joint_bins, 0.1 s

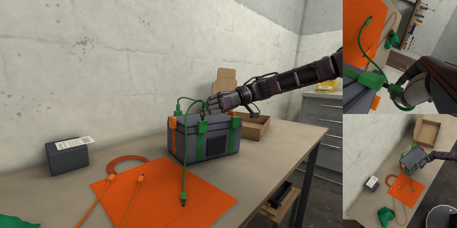R joints 84 100 -108 81 2 47 2, 429 -511 193, 90 -14 -40, 17 98 4, 2, tips 12 29 104, 13 50 106, 5 37 53, -9 36 47, -18 35 43. Torso joints 628. Base. Camera 352 44 314, 32 -92 -22, -94 -33 1

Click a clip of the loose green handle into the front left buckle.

128 127 125 127 132 128 124 0 129 131 126 128 125 126 128 128 128 128 128 128 128 128 128 128 128 128 128
